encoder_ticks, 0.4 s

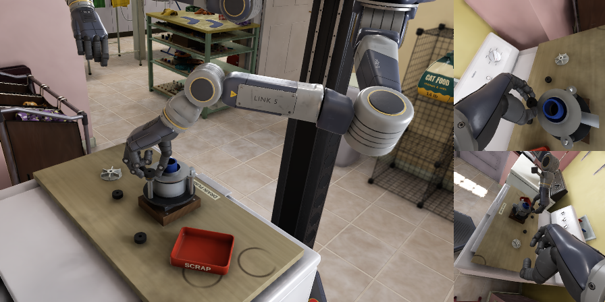R joints 68 93 -84 75 126 -84 -70, 480 -327 273, 0 0 -100, 22 98 0, 16, tips 17 25 107, 17 68 108, 6 43 74, -10 40 66, -22 39 60. L joints 26 71 -83 81 67 -56 4, 555 2 143, 0 1 -100, -65 76 0, 18, tips 15 -30 124, 24 -63 126, 6 -64 125, -10 -40 61, -21 -40 55. Torso joints 724. Base. Camera 913 550 567, -64 -59 -49, -71 70 7
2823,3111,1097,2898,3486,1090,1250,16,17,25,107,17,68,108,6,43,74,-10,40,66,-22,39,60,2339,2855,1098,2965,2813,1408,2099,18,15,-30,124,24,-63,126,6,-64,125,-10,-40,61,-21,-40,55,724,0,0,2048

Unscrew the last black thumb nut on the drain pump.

2823,3111,1097,2898,3486,1090,1250,16,17,25,107,17,68,108,6,43,75,-11,40,66,-21,39,60,2247,2836,1097,3027,2467,1187,2745,4,16,-37,122,23,-58,124,6,-60,124,-10,-41,57,-21,-41,52,724,0,0,2048
